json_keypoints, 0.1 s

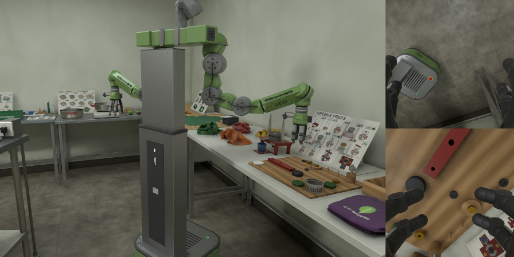R 263 -608 161, 1 1 -100, 98 22 1, 58, tips 19 -37 138, 18 37 138, -18 37 138, -18 -37 138. L 4 617 201, 0 0 -100, 81 59 0, 126, tips 18 74 147, 18 -74 147, -18 -74 147, -18 74 147. Base. Camera -1153 -1113 530, 74 64 -22, 66 -76 1
{"right": {"points": [261.7, -609.4, 280.8, 224.4, -616.7, 160.4, 301.1, -599.8, 161.2], "thumb": [18.8, -37.4, 138.1], "index": [18.4, 37.1, 137.8], "middle": [-18.4, 36.7, 137.7], "ring": [-18.4, -37.2, 137.8]}, "left": {"points": [4.5, 617.1, 321.2, 63.3, 660.4, 201.2, -54.4, 573.8, 201.2], "thumb": [18.4, 74.0, 146.6], "index": [18.4, -74.1, 146.5], "middle": [-18.4, -74.1, 146.5], "ring": [-18.4, 74.1, 146.5]}, "base": [0.0, 0.0, 0.000]}

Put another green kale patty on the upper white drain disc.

{"right": {"points": [205.4, -633.6, 257.6, 166.8, -638.4, 137.5, 244.7, -627.7, 137.7], "thumb": [18.0, -37.8, 138.3], "index": [18.4, 37.2, 137.7], "middle": [-18.4, 36.8, 137.6], "ring": [-18.4, -37.5, 137.9]}, "left": {"points": [4.5, 617.2, 321.2, 63.2, 660.4, 201.1, -54.5, 573.8, 201.2]}, "base": [0.1, 0.0, 0.000]}
